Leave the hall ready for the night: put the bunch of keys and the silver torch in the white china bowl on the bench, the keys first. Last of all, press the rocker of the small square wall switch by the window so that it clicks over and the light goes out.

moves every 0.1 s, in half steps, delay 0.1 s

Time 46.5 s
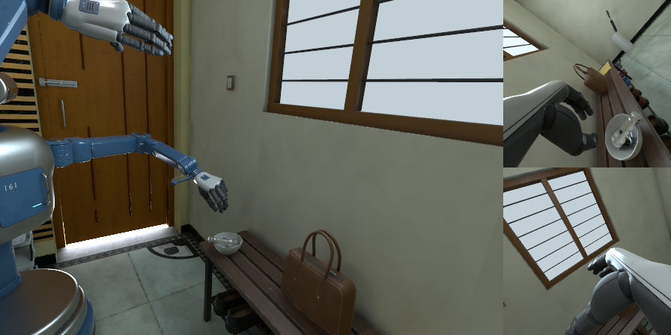C516 R417473462530540586595485474136t521484675i530648677m506649678r482650673l460647646e348547359 L468640565547588498437535569043t521466677i533401678m509401677r486443594l470444584e336583657

L470412547498492480500
L470412547498492480500
L470410547498492480500
L472410548498490480500
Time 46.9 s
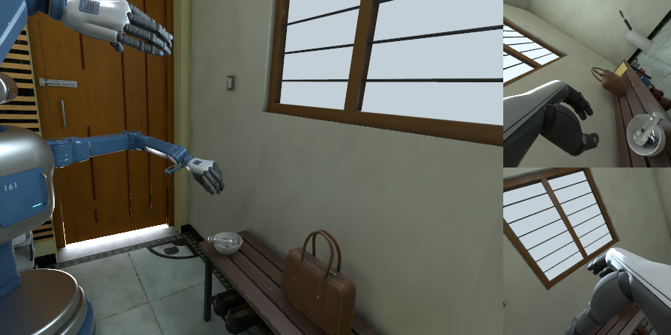C516 R418472462530540586595485474136t521484675i530648677m506649678r482650673l460647646e348547359 L462621576560580500439546564043t521466677i533401678m509401677r486443594l470444584e321581663

L472412548498490480500
L472412548498492480500
L475412550498492480500e449504512
L477414551498490480500e453508509
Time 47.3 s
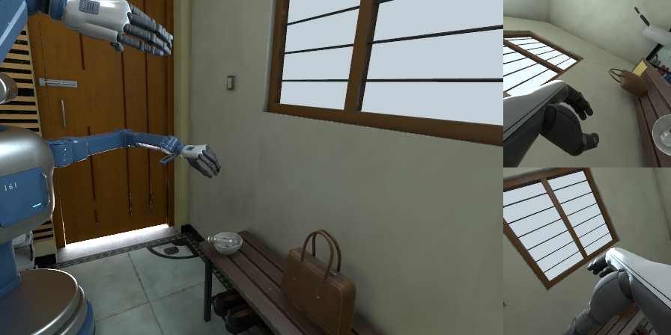C516 R418473462530540586595485474136t521484675i530648677m506649678r482650673l460647646e348547359 L457601587572569504443556559043t521466677i533401678m509401677r486443594l470444584e306580667

Re503504502 L477412551498490480500e456510507
L477410551498490480500
L479412551496490479500
L481416552498492480500
